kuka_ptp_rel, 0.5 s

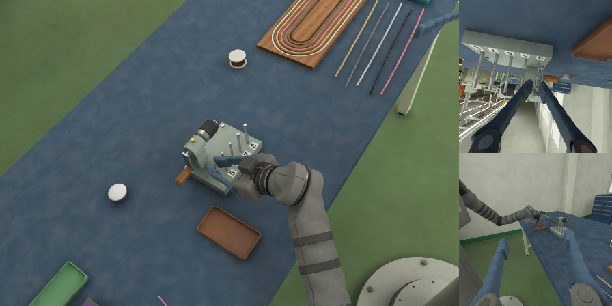R joints -15 28 33 128 -92 97 -90, 355 -243 231, 33 94 -7, 94 -32 9, 124. L joints 28 31 -37 109 21 -75 68, 677 203 91, 88 0 -47, 0 100 0, 13. Camera 280 534 918, 40 -38 -83, -81 -57 -12

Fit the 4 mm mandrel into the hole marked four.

L: PTP_REL {A1 -4.08, A2 2.66, A3 3.40, A4 14.81, A5 5.93, A6 -13.10, A7 3.85}
L: GRIP(55.1)
